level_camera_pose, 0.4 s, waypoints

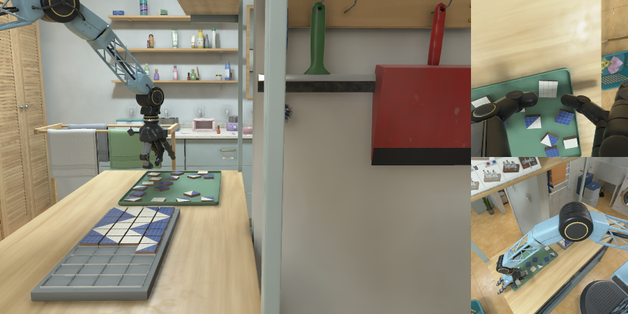R -328 321 1560, 1 100 4, 26 -4 97, 39, tips 0 -32 158, 30 124 157, 0 30 160, -30 125 157. Camera 364, 0 18 98, 100 0 0
R418580640501600504526496597039t500500500i500500500m500500500r500500500

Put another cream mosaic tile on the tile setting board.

R418588640501600504526496597039t500499500r500500501
